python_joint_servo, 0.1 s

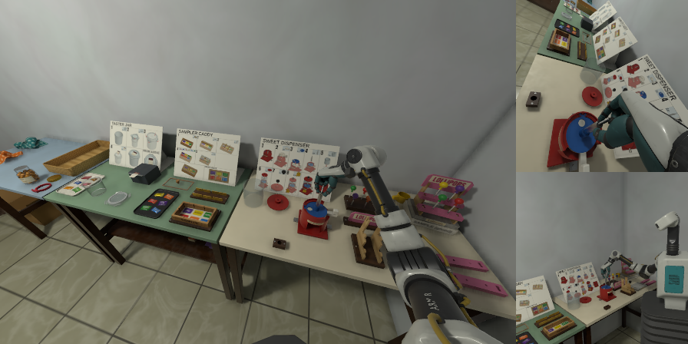R joints 33 46 90 67 -91 -22, 518 -424 204, -5 7 -100, 87 50 -1, 5, tips 15 33 125, 15 62 125, 7 43 74, -10 40 66, -22 39 59. Torso joints 364. Base. Camera 91 -29 681, 78 -22 -59, -27 -96 0
arm.servo_j([0.583, 0.807, 1.577, 1.170, -1.585, -0.381])
arm.gripper.move(0.005)
arm.move_thumb(0.015, 0.033, 0.125)
arm.move_index(0.015, 0.062, 0.125)
arm.move_middle(0.007, 0.043, 0.074)
arm.move_ring(-0.010, 0.040, 0.066)
arm.move_little(-0.022, 0.039, 0.059)
torso.move(0.364)
base.move(0.000, 0.000, 0.000)

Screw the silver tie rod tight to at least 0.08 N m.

arm.servo_j([0.439, 0.811, 1.779, 0.894, -1.474, 0.147])
arm.gripper.move(0.000)
arm.move_thumb(0.016, 0.040, 0.122)
arm.move_index(0.017, 0.050, 0.123)
arm.move_middle(0.007, 0.043, 0.072)
arm.move_ring(-0.010, 0.040, 0.064)
arm.move_little(-0.021, 0.039, 0.057)
